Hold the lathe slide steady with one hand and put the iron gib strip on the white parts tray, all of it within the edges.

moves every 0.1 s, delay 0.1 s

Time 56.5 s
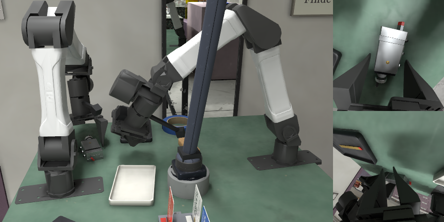C522 R477607460451577540509550414020 L444613458508595471411494454075

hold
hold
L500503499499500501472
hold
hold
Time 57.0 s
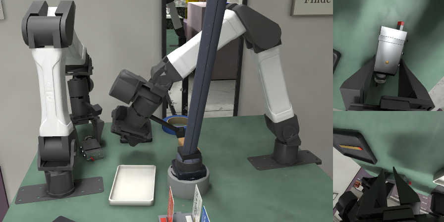C522 R477607460451577540509550414020 L444613458508595470411493454054

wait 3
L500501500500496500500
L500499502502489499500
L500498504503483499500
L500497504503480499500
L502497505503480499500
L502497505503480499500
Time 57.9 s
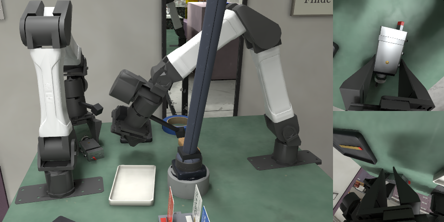C522 R477607460451577540509550414020 L443613458512595472420493440054

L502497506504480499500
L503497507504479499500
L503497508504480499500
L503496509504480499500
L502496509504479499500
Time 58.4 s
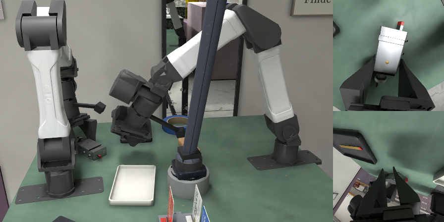C522 R477607460451577540509550414020 L442613457517596477441491420054

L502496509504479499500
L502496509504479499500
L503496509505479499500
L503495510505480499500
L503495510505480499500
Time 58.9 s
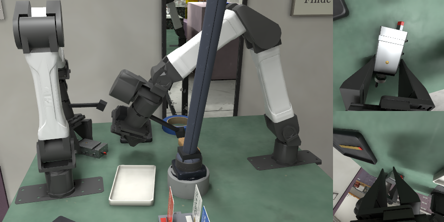C522 R477607460451577540509550414020 L442614458522596483468491406054

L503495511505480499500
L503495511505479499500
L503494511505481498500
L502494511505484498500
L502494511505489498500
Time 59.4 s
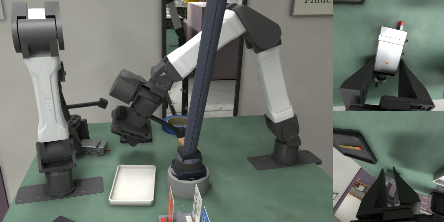C522 R477607460451577540509550414020 L442614458523597490496490401054

hold
hold
R488504497501503499500
R479507497502507498500
R473509497502509497500
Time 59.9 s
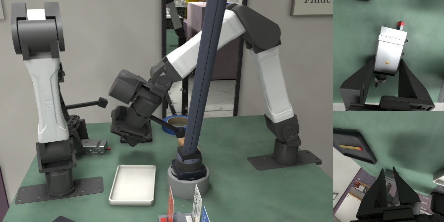C522 R476607459451577540508550414020 L442614458523597491503490401054

R474509498502508497500
R477509500501506498500
R481510503501503499500
R486510504
R489510506
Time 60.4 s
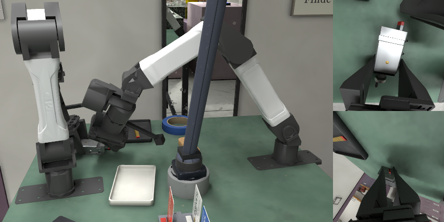C522 R464611459458578547500551414020 L442614458523597491503490401054

R494507506
hold
hold
hold
R497505505500500499496 L501496506503498499500
